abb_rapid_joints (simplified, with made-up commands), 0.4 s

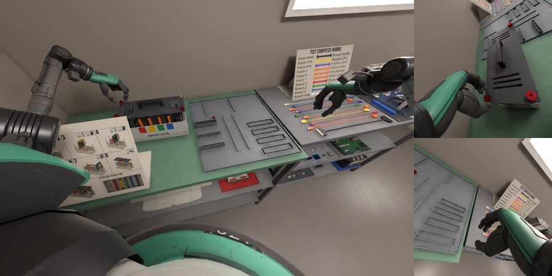R joints 51 38 -28 83 49 -79 3, 610 -274 236, 0 -1 -100, 96 27 -1, 28, tips 15 25 124, 24 68 125, 7 68 125, -10 40 66, -21 39 60. L joints 50 55 -8 44 75 -87 -68, 504 578 193, 0 1 -100, -79 61 0, 28, tips 15 -25 124, 24 -69 125, 7 -69 125, -10 -40 62, -22 -40 56. Torso joints 368. Base. Head 17 49. Camera 86 23 571, 61 19 -77, 28 -96 -1
T_ROB_R: MoveAbsJ [51.5,37.9,-27.7,82.8,49.1,-78.7,2.6], v10, fine, tool0;
T_ROB_R: g_MoveTo 27.7;
T_ROB_R: Set_thumb [14.9,25.5,124.0];
T_ROB_R: Set_index [23.8,68.0,125.3];
T_ROB_R: Set_middle [6.6,68.3,125.5];
T_ROB_R: Set_ring [-9.8,40.0,65.9];
T_ROB_R: Set_little [-21.4,38.8,59.8];
T_ROB_L: MoveAbsJ [50.1,54.7,-7.9,43.6,74.6,-86.9,-68.4], v10, fine, tool0;
T_ROB_L: g_MoveTo 28.4;
T_ROB_L: Set_thumb [15.4,-25.2,124.4];
T_ROB_L: Set_index [24.0,-68.5,125.2];
T_ROB_L: Set_middle [6.9,-68.6,125.1];
T_ROB_L: Set_ring [-10.1,-40.4,61.5];
T_ROB_L: Set_little [-21.6,-39.7,55.6];
Set_torso [367.6];
Set_base [0.0,0.0,0.0];
Set_head [16.5,48.7];

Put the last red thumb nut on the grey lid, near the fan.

T_ROB_R: MoveAbsJ [51.5,37.9,-27.7,82.6,49.1,-78.6,2.5], v10, fine, tool0;
T_ROB_R: Set_thumb [15.1,25.0,124.0];
T_ROB_R: Set_index [23.8,67.4,125.2];
T_ROB_R: Set_middle [6.6,68.1,125.5];
T_ROB_R: Set_ring [-9.9,40.0,65.7];
T_ROB_R: Set_little [-21.0,39.3,59.4];
T_ROB_L: MoveAbsJ [50.6,53.4,-8.6,54.4,72.8,-88.2,-56.1], v200, fine, tool0;
T_ROB_L: g_MoveTo 25.2;
T_ROB_L: Set_thumb [15.1,-26.8,124.4];
T_ROB_L: Set_index [23.9,-67.1,124.9];
T_ROB_L: Set_middle [6.3,-66.7,125.4];
T_ROB_L: Set_ring [-10.1,-40.4,64.8];
T_ROB_L: Set_little [-21.5,-39.5,58.9];
Set_base [0.0,-0.1,0.0];
Set_head [16.5,48.5];
